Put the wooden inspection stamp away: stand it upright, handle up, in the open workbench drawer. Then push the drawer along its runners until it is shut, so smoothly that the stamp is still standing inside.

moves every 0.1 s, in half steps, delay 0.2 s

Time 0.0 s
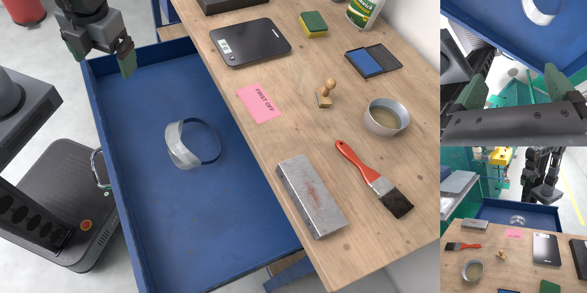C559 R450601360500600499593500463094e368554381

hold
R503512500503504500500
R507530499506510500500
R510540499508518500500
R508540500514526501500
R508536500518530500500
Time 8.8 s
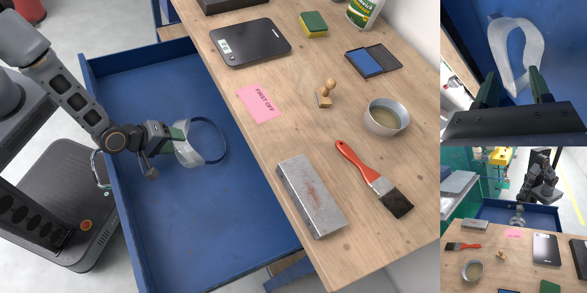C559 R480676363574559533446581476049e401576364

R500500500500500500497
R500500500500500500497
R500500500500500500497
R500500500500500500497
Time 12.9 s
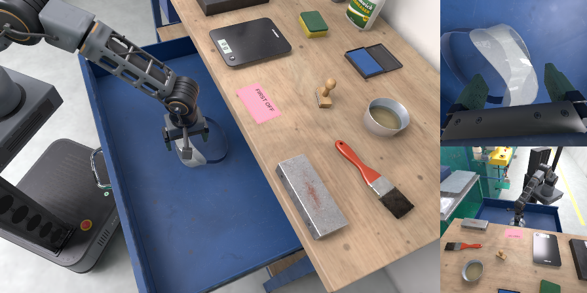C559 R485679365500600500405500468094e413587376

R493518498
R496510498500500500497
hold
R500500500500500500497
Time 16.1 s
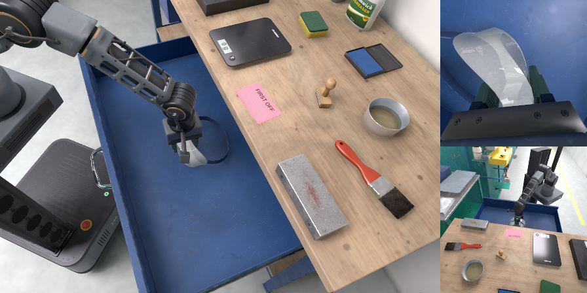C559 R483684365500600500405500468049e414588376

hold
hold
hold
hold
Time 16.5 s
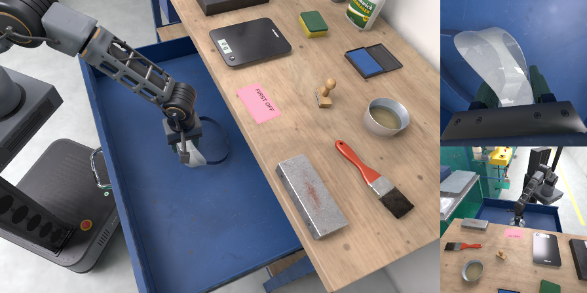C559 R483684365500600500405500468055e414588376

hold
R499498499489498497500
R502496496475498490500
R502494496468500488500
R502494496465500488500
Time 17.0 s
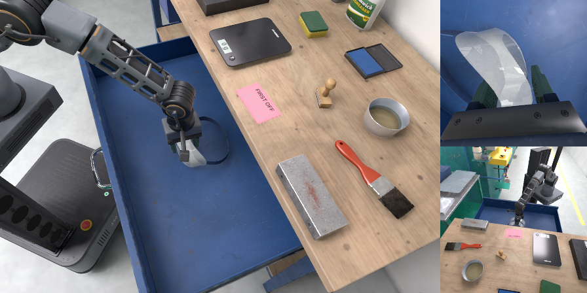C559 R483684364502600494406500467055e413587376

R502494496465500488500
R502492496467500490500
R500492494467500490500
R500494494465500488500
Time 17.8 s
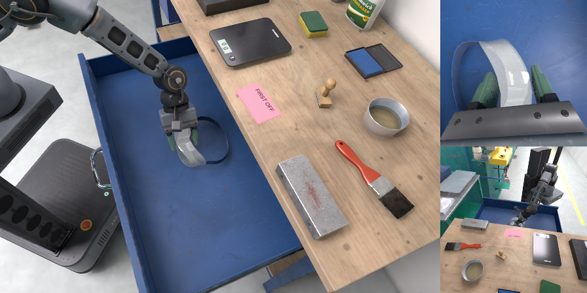C559 R484681362519581445406500467055e412583387

R501500499497500500500
R501500499499500499497
hold
hold
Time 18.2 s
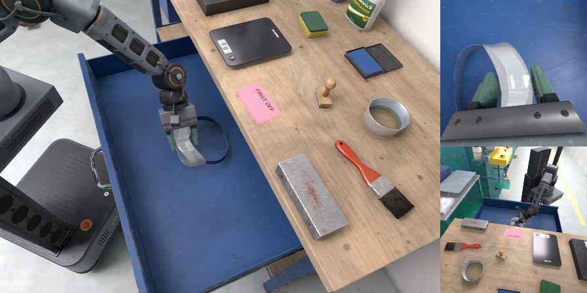C559 R484680361521577439405500467055e412584389

hold
hold
R500500500501500501497
hold
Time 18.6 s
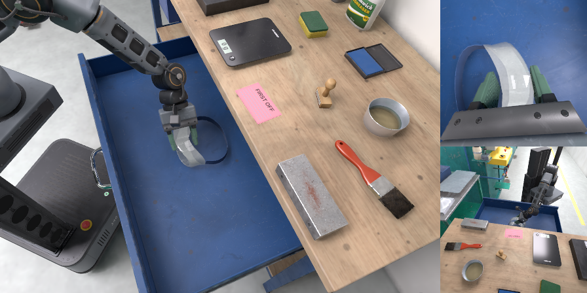C559 R484680361521576439405500467052e412584389

R500500500500500500497
hold
hold
R497482500500500500497
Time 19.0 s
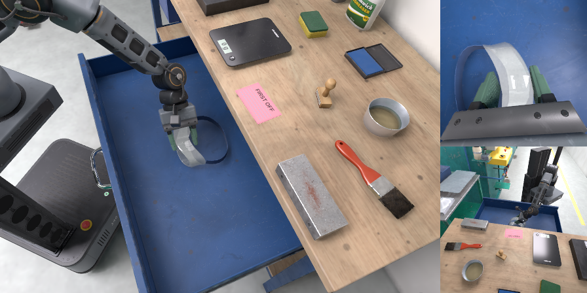C559 R484680361521577439406500467051e412584389

R496458498
R493432498
R492416497500498500500
R490404495500496500500
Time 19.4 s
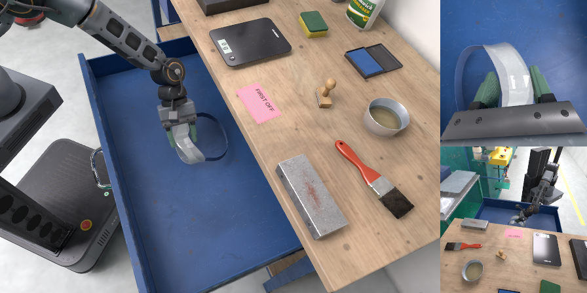C559 R484674361521577439406500467051e410581389

R490398495500496500500
R492398497500494500500
R496400498
R518408508500496500500
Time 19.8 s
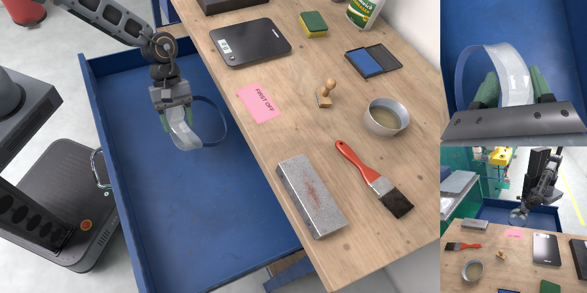C559 R482652360523577440407500464051e400570388

R546424521500496500500
R570456536497496500500
R586484544497496500500
R593498546500496500500
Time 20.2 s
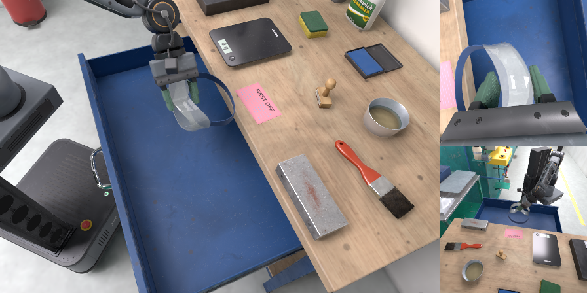C559 R487634363525577441408500461051e395566388

R593502546500494500500
R587510543
R580522538500496497500
R558528526
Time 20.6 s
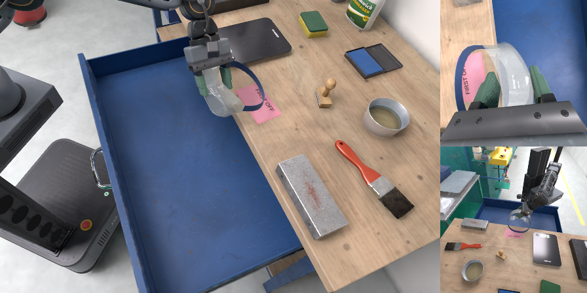C559 R507633374526577442409499458051e409580393

R533526516499498499500
R514516506
hold
R501498499
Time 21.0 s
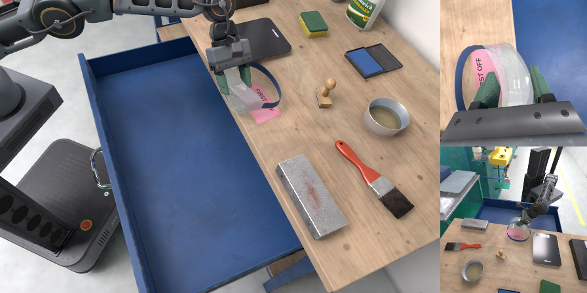C559 R518639379527577442410500457051e420599396

hold
R500500500
hold
hold
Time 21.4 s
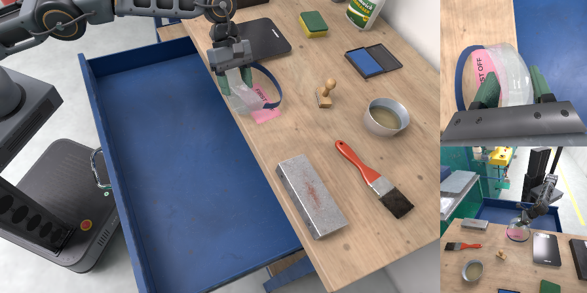C559 R518639379528576442410500457051e420601396

R497508500
R493514498
R496512498
R499506499500500500519
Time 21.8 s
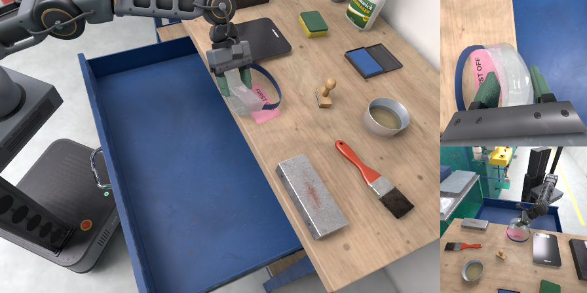C559 R517640379528576442410500457051e420600396

R500504500
hold
R500500500
hold
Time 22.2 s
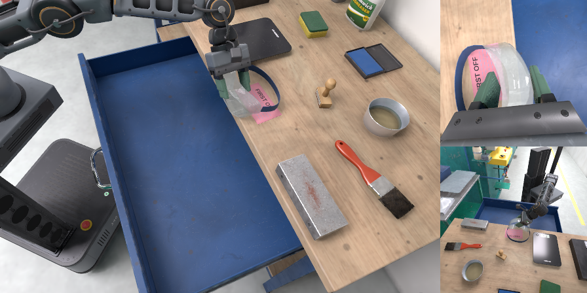C559 R517642379528576442410500457051e420599396

hold
hold
hold
hold
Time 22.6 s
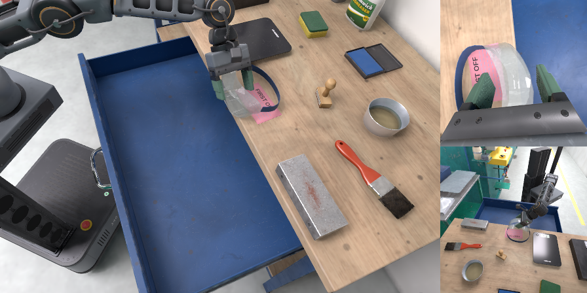C559 R517642379528576442410500457070e420599396

hold
R494486511500500500524
R489468524
R481450533
R480442534501500499500
R492454521508496488500
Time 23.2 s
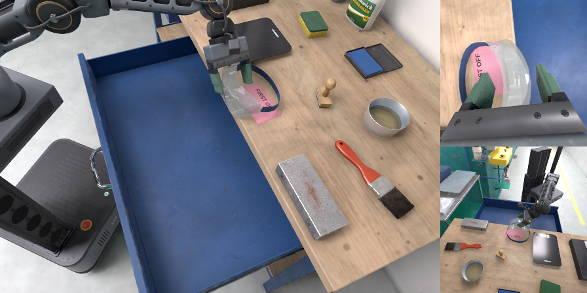C559 R515637382528576442410500457073e419597397

R504472504512490478500
R506484495517488474500
R500492494520486474500
R496496493520486474500
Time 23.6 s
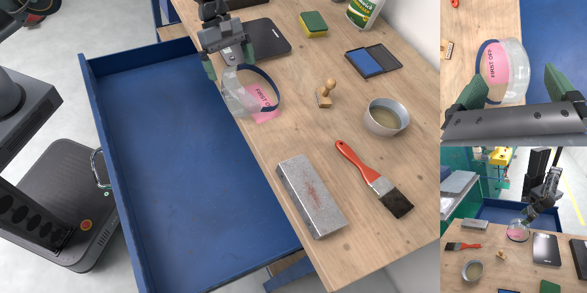C559 R514628386539576449413513453094e413586398

R492498494520488474500
R489502494521488473500
R488504492523488474500
R488506492523488474500
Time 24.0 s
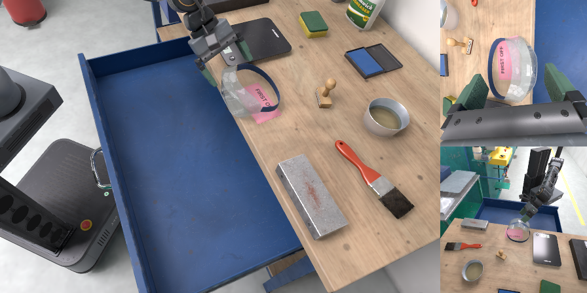C559 R513628384559573465423538448094e403574393

R488508492523488474500
R489510491524486476500
R488514489525486474500
R486516488523486474500
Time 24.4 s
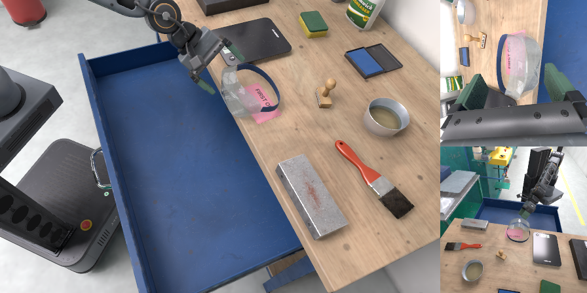C559 R511630382575564484438560450094e395567389

R488516489523486474500
R488516489523486474500
R488518489524486476500
R490514492527488476500
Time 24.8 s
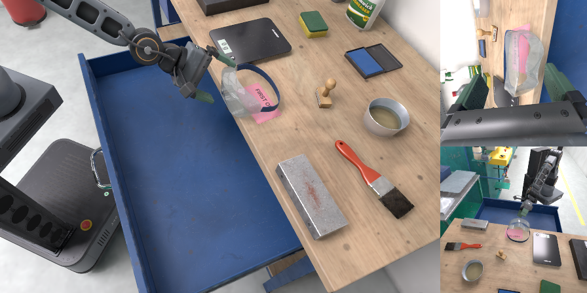C559 R508633380587550503456579457094e392565384

R492514494527488476500
R492514494525488477500
R493516495527488479500
R497520497528488477500
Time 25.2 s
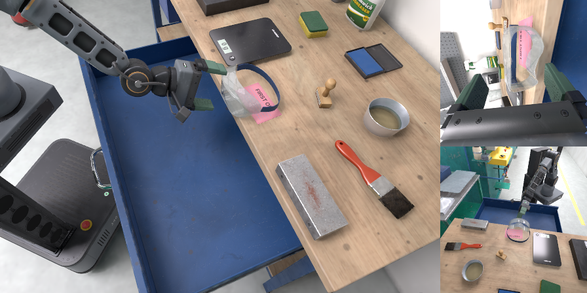C559 R506637378593531520475592471094e395567379

R503522500528486477500
R508528503528486480500
R511532506526488482500
R507520505516494488500
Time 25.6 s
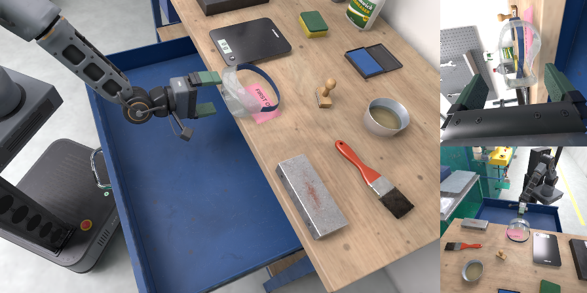C559 R506641378593510534493599490094e402573374

R501506501
hold
hold
R510500505
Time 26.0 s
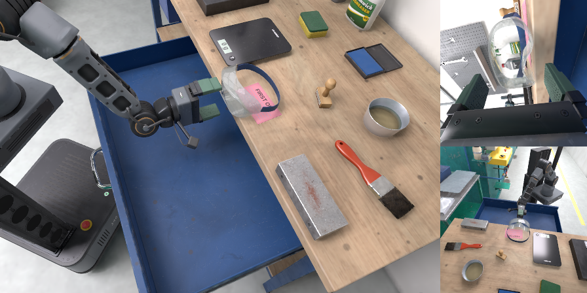C559 R507645379592500539500600500094e408581372

R519498509
R528500513
R528500513
R524500511
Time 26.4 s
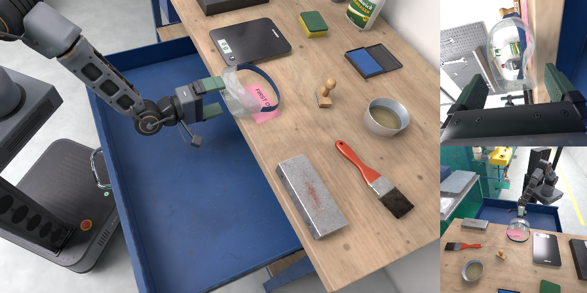C559 R510645380592500538500600500094e409582372

R519500509
hold
hold
R500500500500500500497
